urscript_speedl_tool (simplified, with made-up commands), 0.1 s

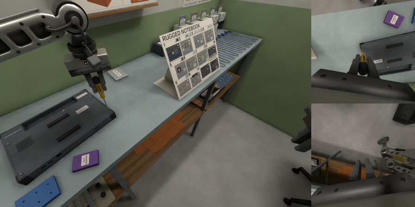R 393 329 161, 0 100 0, -29 1 -96, 13. L -194 284 345, 0 100 0, -91 0 -40, 21. Base. Camera 1306, 0 72 69, 100 0 0

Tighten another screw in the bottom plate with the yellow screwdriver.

right: speedl(in_tool([0.000, 0.000, 0.000, 0.00, 0.00, 0.00]), a=5)
right: rq_move(224)
left: speedl(in_tool([-0.001, -0.006, 0.001, 0.00, 0.00, -2.04]), a=5)
left: rq_move(255)
set_base([0.000, 0.000, 0.00])
